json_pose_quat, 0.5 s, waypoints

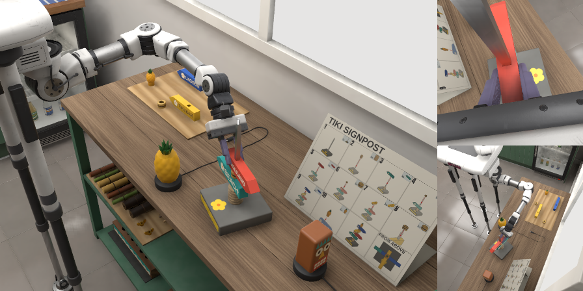R 563 -529 189, -19 -66 -72, -96 27 0, 28. Base. Camera -100 -1319 1035, 48 63 -61, 80 -60 1
{"arm": {"position": [0.563, -0.529, 0.189], "rotation": [0.296, 0.559, -0.741, 0.224], "gripper": 0.028}, "base": [0.000, 0.000, 0.000]}

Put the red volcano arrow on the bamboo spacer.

{"arm": {"position": [0.563, -0.529, 0.186], "rotation": [0.294, 0.561, -0.742, 0.220], "gripper": 0.052}}
